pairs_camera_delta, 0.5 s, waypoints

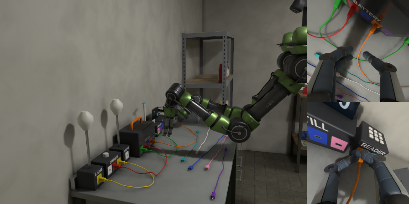R 112 128 1781, -72 39 57, 16 -70 69, 0, tips 0 -5 141, 12 -5 141, -12 14 147. L 69 159 1350, -13 98 18, -11 -19 97, 23, tips 0 21 146, 12 -19 147, -12 -19 147. Base. Camera 526, -4 -98 -20

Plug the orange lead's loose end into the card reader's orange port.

R: position x=-1 y=-1 z=+2 rotation rx=+0.1 ry=-0.5 rz=+0.4 thumb thumb_x=+0 thumb_y=-1 thumb_z=+0 index index_x=+0 index_y=+1 index_z=+0 middle middle_x=+0 middle_y=+1 middle_z=+0 | L: position x=+1 y=+1 z=-5 rotation rx=-0.2 ry=-4.1 rz=-0.9 grip=+1 thumb thumb_x=+0 thumb_y=+0 thumb_z=+0 index index_x=+0 index_y=+0 index_z=+0 middle middle_x=+0 middle_y=+0 middle_z=+0 | base forward=+1 left=+0 turn_left=+0.1
